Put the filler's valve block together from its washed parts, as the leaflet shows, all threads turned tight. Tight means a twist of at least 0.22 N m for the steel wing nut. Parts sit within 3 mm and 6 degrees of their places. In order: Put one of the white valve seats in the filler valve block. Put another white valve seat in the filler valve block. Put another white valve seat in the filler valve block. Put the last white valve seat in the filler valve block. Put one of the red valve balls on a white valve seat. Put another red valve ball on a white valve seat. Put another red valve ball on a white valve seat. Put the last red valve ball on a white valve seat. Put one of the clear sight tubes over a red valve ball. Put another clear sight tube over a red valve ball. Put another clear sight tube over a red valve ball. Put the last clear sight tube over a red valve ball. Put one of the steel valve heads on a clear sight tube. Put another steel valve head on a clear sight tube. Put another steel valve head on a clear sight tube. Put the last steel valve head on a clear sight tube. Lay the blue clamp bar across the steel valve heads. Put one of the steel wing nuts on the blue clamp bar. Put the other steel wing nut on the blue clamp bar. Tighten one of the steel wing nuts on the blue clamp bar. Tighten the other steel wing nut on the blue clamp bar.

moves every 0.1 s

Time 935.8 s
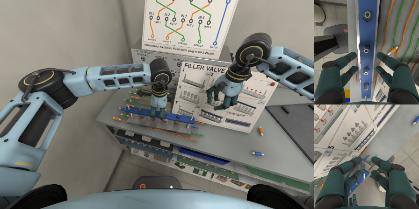C552 R564590324500600500549500413019t519482631i519517631m481518631r481482631e619552273 L504607324500600500520500598040t519528631i519472631m481472631r481529631e430553305 E500552

R483499503500444500500t500501500 L489456505500498500500t500488500i500512500m500512500
R483499504501444500500 L482460509500487500500t500498499i500503499m500503499r500497499
R482499504501444500500e491499514 L478471512500473500500t500490497i500514496m500514496r500486496
R482500504500444500500e490499514 L477481512500457500500t500497499i500503499m500503499r500497499
R483499504500444500500e491500513 L478486512500448500500t500490497i500514496m500514496r500486496
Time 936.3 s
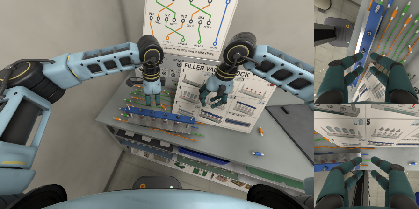C552 R556591326500600500599500483018t519483631i519517631m481518631r481483631e615552279 L496593329500600500482500598014t519515630i519485629m481485629r481515629e424547304 E500552

R486499503500444500500e491501512 L482491510500449500500t500502502i500498502m500498502r500502502
R489499502501446500500e493500508 L486493508500457500500t500497500i500506499m500506499r500494499
R491499502500452500500 L491496504500473501500t500504502i500494503m500494503r500506503
R492499501500461501500 Lr500504502
R494500501500476501500
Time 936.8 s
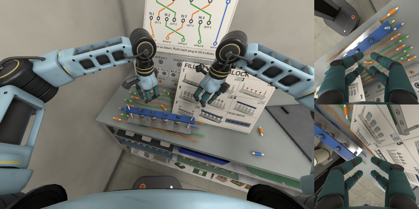C552 R552590328500600500584500555018t519483631i519517631m481518631r481483631e612552283 L491591332500600500438499578015t519516631i519485631m481485631r481516631e421545302 E500552

L499500499500500500500
hold
R499499498
hold
hold
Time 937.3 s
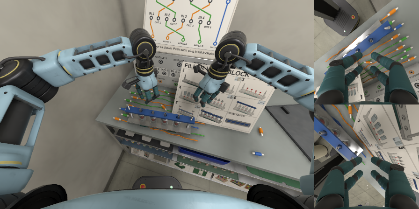C552 R551591328500600500581500559018t519483631i519517631m481518631r481483631e611552283 L491591332500600500438500578018t519517631i519483631m481483631r481517631e421545302 E500552

B500498500
B499493499
B499489498
B498484497
B498479496
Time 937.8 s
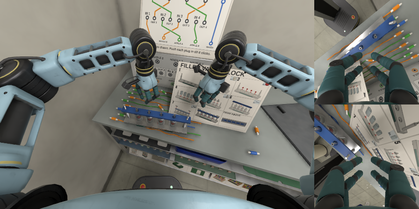C552 R551590328500600500581500559018t519483631i519517631m481518631r481483631e611552284 L491591332500600500438500578018t519517631i519483631m481483631r481517631e420545302 E500552

B497475495
B497471495
B496467494
B496463493
B495459493
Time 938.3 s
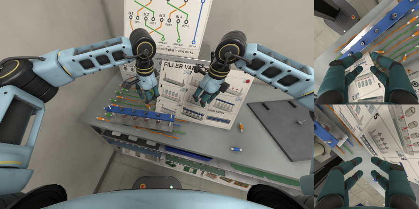C552 R551590328500600500581500559018t519483631i519517631m481518631r481483631e610552284 L491591332500600500438500578018t519517631i519483631m481483631r481517631e419545302 E500552

B495456492
B495452491
B494449491
B493446490
B493443489
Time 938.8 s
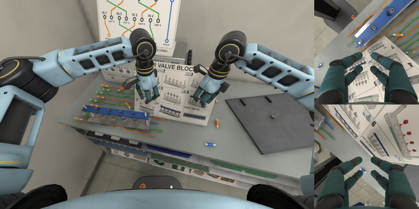C552 R551590327500600500581500559018t519483631i519517631m481518631r481483631e608552284 L491591332500600500438500578018t519517631i519483631m481483631r481517631e418545302 E500552

B494441489
B493439489
B493436489
B492435489
B492434488
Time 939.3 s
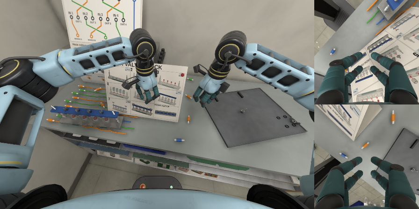C552 R551591327500600500581500559018t519483631i519517631m481518631r481483631e607552284 L491591332500600500438500578018t519517631i519483631m481483631r481517631e417545302 E500552

B492433487
B492432488
B492431488
B492431488
B492432487
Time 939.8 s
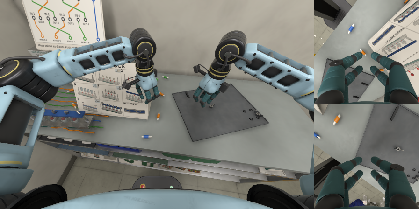C552 R551591328500600500581500559018t519483631i519517631m481518631r481483631e607552284 L491591332500600500438500578018t519517631i519483631m481483631r481517631e417545302 E500552

B492433487
B492434488
B492434489
B493436489
B493438488
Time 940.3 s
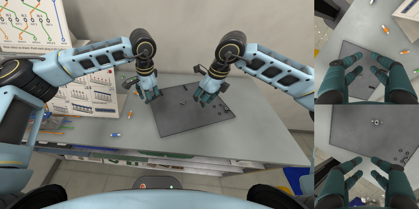C552 R551591328500600500581500559018t519483631i519517631m481518631r481483631e607552284 L491591332500600500438499578018t519517631i519483631m481483631r481517631e417545302 E500552

B493440489
B493442490
B494445490
B494448490
B494451491
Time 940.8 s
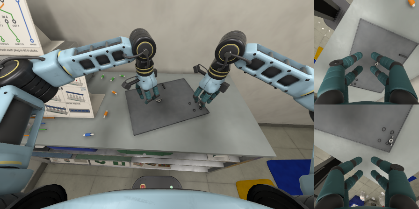C552 R551591328500600500581500559018t519483631i519517631m481518631r481483631e608552284 L491591332500600500438499578018t519517631i519483631m481483631r481517631e418545302 E500552

B495454492
B495457492
B496461493
B496466494
L498499499 B496470495
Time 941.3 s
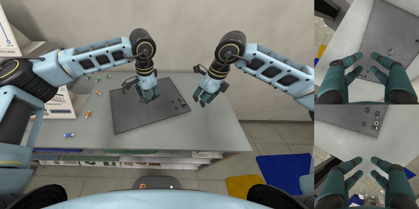C552 R551591328499600500581500559018t519483631i519517631m481518631r481483631e611552284 L491591332500600500438499578018t519517631i519483631m481483631r481517631e420545302 E500552

B497474495
B498478496
B498482497
B499487498
B499492498
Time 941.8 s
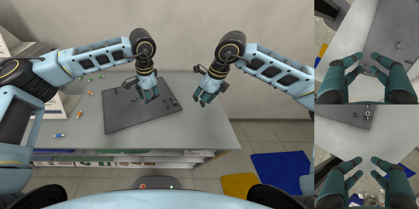C552 R551591328499600500581500559018t519483631i519517631m481518631r481483631e610552284 L491590332500600500438499578018t519517631i519483631m481483631r481517631e420545302 E500552

hold
hold
hold
hold
hold
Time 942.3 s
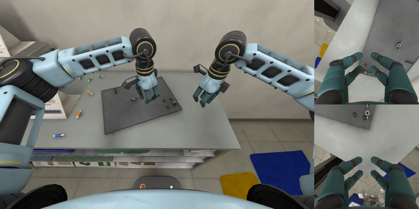C552 R551590328500600500581500559018t519483631i519517631m481518631r481483631e612552283 L491590332500600500438500578018t519517631i519483631m481483631r481517631e421545302 E500552

hold
hold
hold
R492506508 L491507509500501500500
R485514519 L482515520500502500500
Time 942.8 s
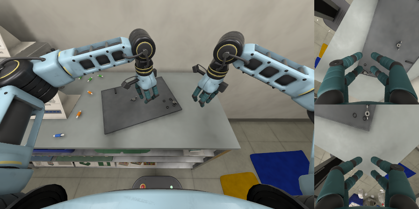C552 R550592330500600500581500559018t519483631i519517631m481518631r481483631e611553285 L490592334500600500439500579018t519517631i519483631m481483631r481517631e421545303 E500552

R477524532 L472524533500503499500
R471530540500499499500 L465529542500504499500
R467533545 L461533546500505500500
R467534546502499500500 L459534547501505500500
R468533544502499500500 L461533545501505500500
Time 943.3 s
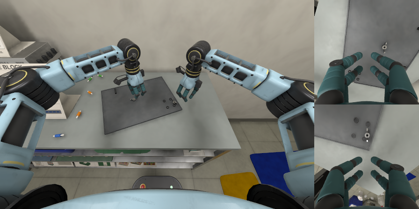C552 R537606348500600498580501560018t519483631i519517631m481518631r481483631e595557296 L474606353501600499444501583018t519517631i519483631m481483631r481517631e418551301 E500552

R471530540 L464530542502504500500
R477524531502499500500 L471524533502504501500
R484518522 L478517524502503501500
R491509512 L489509513
L496503505501501500500
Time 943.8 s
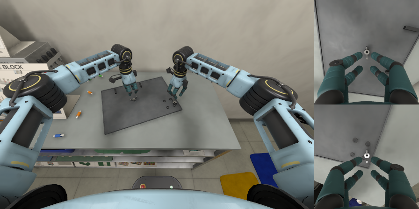C552 R529615360501600499580500560018t519483631i519517631m481518631r481483631e580560302 L464615366500600499448501585018t519517631i519483631m481483631r481517631e421556302 E500552

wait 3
R500500499
hold
hold
L500499498
hold
hold
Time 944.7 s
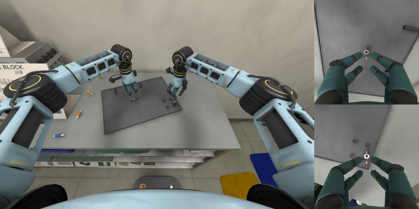C552 R529615360501600500580500560018t519483631i519517631m481518631r481483631e580560303 L463615366500600500448500586018t519517631i519483631m481483631r481517631e421556302 E500552

hold
hold
hold
L501499499
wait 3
R500509499500500501500 L502510498500499500500
R501520498 L503520498501498501500
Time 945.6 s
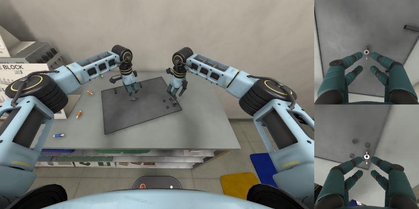C552 R529617360500600500580500560018t519483631i519517631m481518631r481483631e580561303 L464617366500600500448500585018t519517631i519483631m481483631r481517631e421556302 E500552

R501530498 L503530499501497501500
R501533499 L501533499
R500530499501501500500 L501529499500498500500
R500523499 L500522499
R500514498 L500513498
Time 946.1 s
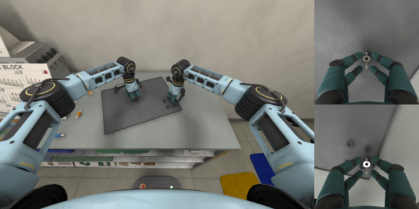C552 R529630360500600500580500560018t519483631i519517631m481518631r481483631e579566302 L465630366499600500445500584018t519517631i519483631m481483631r481517631e424562302 E500552

R501507498t500505500i500494500m500494500r500506500 L500508498t500495500i500505500m500505500r500495500
R500503499
R500502499t500505500i500494500m500494500r500506500 L500502499t500495500i500506500m500505500r500495500
Rt500505500i500494500m500494500r500506500 Lt500495500i500506500m500505500r500495500
Rt500505500i500494500m500494500r500506500 Lt500495500i500506500m500505500r500495500
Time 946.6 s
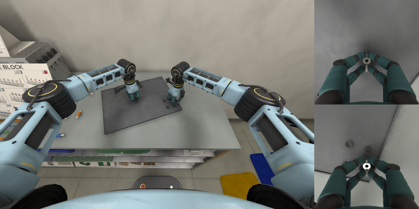C552 R529631360500600500580500560004t519490631i519510631m481510632r481491632e578567302 L465631366499600500445500584004t519510631i519490631m481489631r481511631e424563302 E500552

Rt500505500i500494500m500494500r500506500 Lt500495500i500506500m500505500r500495500
Rt500501499i500498499m500498499r500502499 Lt500499500i500503500m500505500r500495500
Rt500508496i500487493m500487493r500513493 Lt500496498i500507497m500507497r500493497
Rt500515492i500476486m500476486r500524486 Lt500488493i500519489m500518490r500482490
Rt500520488i500470480m500469479r500531479 Lt500481489i500529481m500528482r500472482
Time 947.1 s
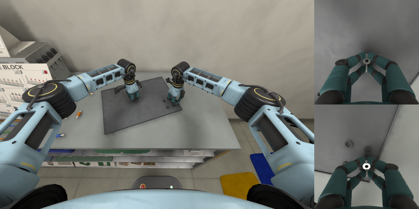C552 R529631360500600500580500560000t519492630i519507631m481508631r481493631e578567302 L465631366499600500445500584000t519508630i519493631m481493631r481507631e424563302 E500552

Rt500519489m500470480r500530480 Lt500480489i500530480m500529480r500471480
hold
Rt500518490 Lt500482490m500528481r500472481
hold
R500497499 L500497498
R500485499 L500485498500500499500
R499470498 L499471498
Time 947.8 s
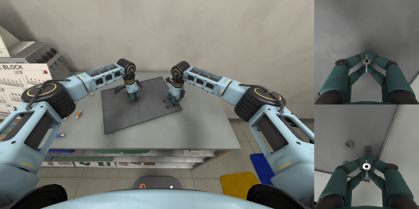C552 R529630360500600500580500560000t519493630i519507631m481507631r481494631e579567302 L465630366500600500445500584000t519507630i519493631m481493631r481507631e423562302 E500552

R494454494 L495455494
R486445489499498500500 L490446489500498500500
R477445484499488500500 L483446481500489500500
R470452481499476500500 L477452476499477500500
R465457478500461500500 L473457472499462500500
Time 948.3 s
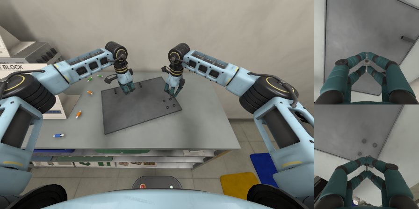C552 R521608356500600500572500570000t519493630i519507631m481504629r481497630e578558303 L459608361500600501435499576000t519507630i519493631m481493631r481507631e412553299 E500552

R463460477500451500500 L473460471499452500500
R464462477500446500500 L473462471499447500500
R466465478499445500500 L474464472498445500500e474484480
R469468480500445500500 L477466475498444499500e479486483
R473471482500446500500 L479470477498445499500
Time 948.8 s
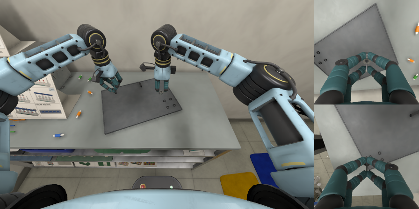C552 R506591346500600500498500600000t519493630i519507631m481505630r481496630e570550305 L448591349500600501400500506000t519507630i519493631m481493631r481507631e399547290 E500552

R479476485500452500500 L484476481499452500500
R484482488500461500500 L488483486499462500500
R491490493500476500500 L494489492499476500500
L498494496
hold
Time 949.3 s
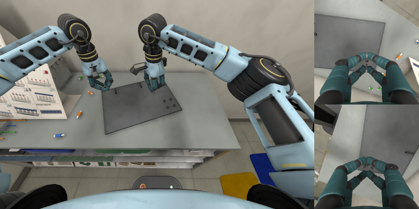C552 R499585342500600500447500585000t519493630i519507631m481505630r481496630e565546306 L442585344501600500411501455000t519507630i519493631m481493631r481507631e394545285 E500552

hold
R501499498
R501499498
hold
B500501500
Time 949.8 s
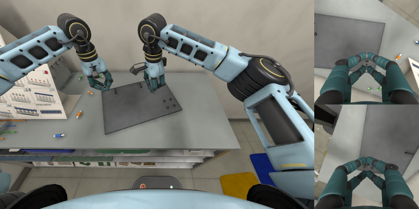C552 R499585342500600500447500585000t519493630i519507631m481505630r481496630e564546306 L442585343501600500411501455000t519507630i519493631m481493631r481507631e394545285 E500552

B501505502
Rt500517491i500470480m500473482 B501511503
B501517505
B502522507
B503527509
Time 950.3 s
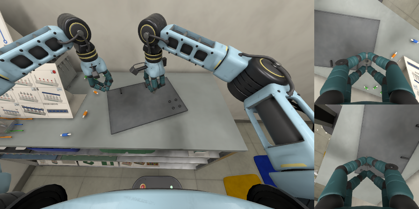C552 R498585342500600500447500585000t519493630i519507631m481505630r481496630e566546305 L442585344501600500411501455000t519507630i519493631m481493631r481507631e396545286 E500552

B503532510
B503537511
B504542513
B504546514
B504550516
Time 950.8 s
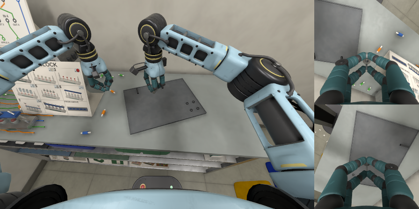C552 R498585342500600500447500585000t519493630i519507631m481505630r481496630e567546305 L442585343501600500411501455000t519507630i519493631m481493631r481507631e397545286 E500552

B505553517
B505556518
B505559518
B505562519
B505563520
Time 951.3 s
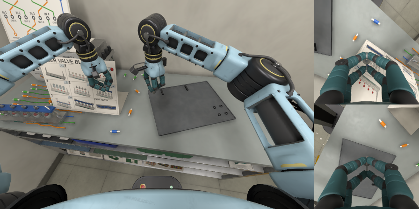C552 R498585342500600500447500585000t519493630i519507631m481505630r481496630e568546305 L442585343501600500411501455000t519507630i519493631m481493631r481507631e398545286 E500552

B505564520
B506565520
B506566520
B505565520
B505564520
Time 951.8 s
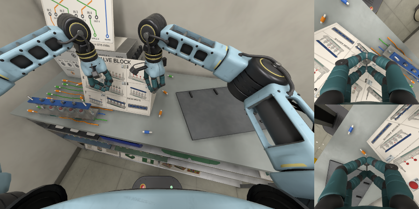C552 R499585342500600500447500585000t519493630i519507631m481505630r481496630e569546304 L442585343501600500411501455000t519507630i519493631m481493631r481507631e399545285 E500552

B506563520
B506562519
B505560519
B504557518
B504554517
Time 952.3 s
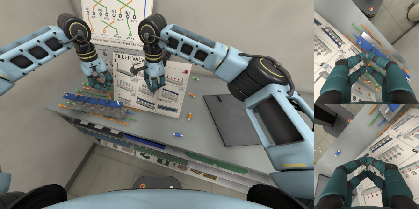C552 R499585342500600500447500585000t519493630i519507631m481505630r481496630e569546305 L443585343501600500411501455000t519507630i519493631m481493631r481507631e398545285 E500552

B505550516
B504547514
B504543513
Rt500516492i500470479 Lt500483491i500529480m500529481 B504538512
B503533510
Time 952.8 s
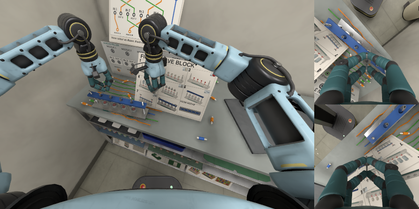C552 R499585342500600500447500585000t519493630i519507631m481505630r481496630e568546305 L443585343501600500411501455000t519507630i519494631m481493631r481507631e397545285 E500552

B502528509
B502522507
B502517505
B501512504
B501506502
